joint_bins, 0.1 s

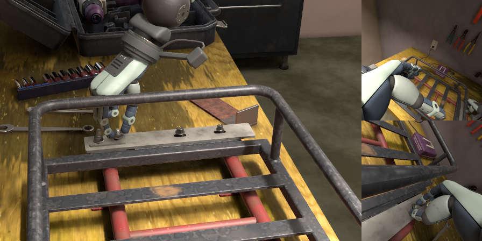R joints 123 -13 -23 74 -23 -10 18, 671 -195 992, 0 0 -100, 100 3 0, 6, tips 13 27 105, 13 51 105, 6 38 58, -8 36 51. L joints 158 49 66 103 57 -15 31, 517 159 1351, 33 -78 -53, -86 -48 17, 81, tips 13 10 103, 18 -89 104, 3 -89 105, -11 -90 102. Torso joints 756. Camera 1046 505 1470, -50 -71 -50, -83 56 2

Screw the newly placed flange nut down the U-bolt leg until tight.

128 128 128 128 128 128 128 29 125 129 128 130 129 128 128 128 128 128 128 128 128 128 128 128 128 128 128 255 128 128 128 128 128 128 128 128 128 128 128 128 128
